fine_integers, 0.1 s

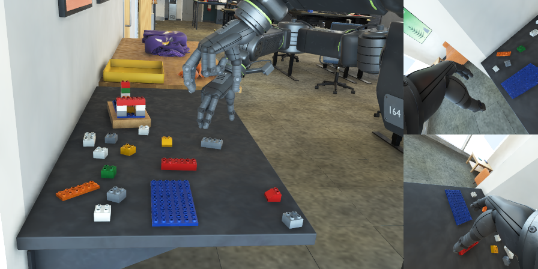R 449 -270 166, 0 1 -100, 88 47 0, 81, tips 13 -11 103, 20 89 104, 5 89 105, -8 34 55, -18 33 50. L 545 -52 306, 0 1 -100, -99 13 0, 65, tips 13 0 105, 20 -75 106, 5 -79 105, -8 -33 56, -18 -32 50. Base. Camera 769 589 465, -29 -89 -35, -96 29 7
44946,-27036,16627,-16131,-26888,-36,8060,1267,-1062,10321,1967,8897,10428,526,8950,10525,-844,3375,5550,-1796,3257,5011,54472,-5180,30640,-20697,23573,48,6469,1290,47,10458,1960,-7499,10551,522,-7865,10523,-842,-3331,5598,-1778,-3250,4985,0,0,0

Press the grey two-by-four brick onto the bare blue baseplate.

44952,-27013,16630,-16136,-26890,-26,8060,1253,-1026,10332,1924,8902,10426,482,8951,10525,-837,3348,5621,-1743,3271,5056,48426,-6780,26177,-16333,26881,37,5550,1290,-453,10458,1960,-7199,10551,522,-7365,10523,-849,-3336,5568,-1756,-3248,4980,-1,0,0
